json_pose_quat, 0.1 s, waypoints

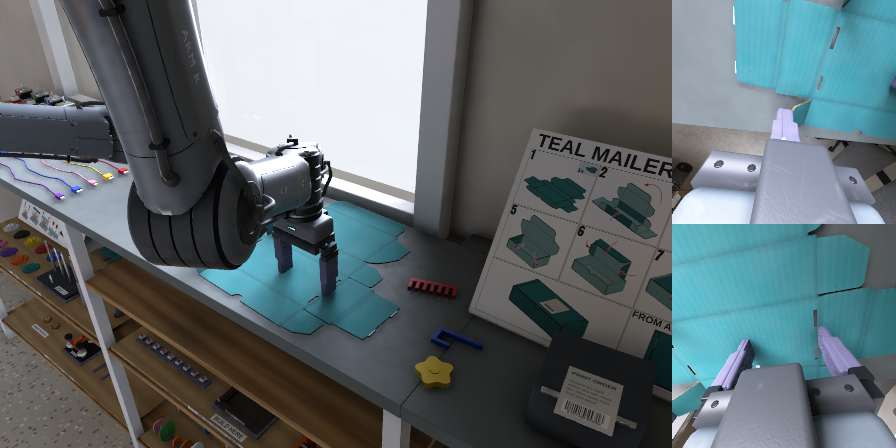R 384 -80 15, 1 0 -100, -3 -100 0, 92. L 316 127 50, 0 1 -100, -5 -100 -1, 0. Base. Camera -153 -593 565, 66 54 -52, 63 -78 -2
{"right": {"position": [0.384, -0.080, 0.015], "rotation": [0.001, 1.000, -0.014, 0.003], "gripper": 0.092}, "left": {"position": [0.316, 0.127, 0.050], "rotation": [0.004, -1.000, 0.025, 0.002], "gripper": 0.000}, "base": [0.000, 0.000, 0.000]}

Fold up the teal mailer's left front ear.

{"right": {"position": [0.379, -0.079, 0.005], "rotation": [0.002, 1.000, -0.015, 0.001], "gripper": 0.094}, "left": {"position": [0.314, 0.118, 0.050], "rotation": [0.003, -1.000, 0.022, -0.001]}}
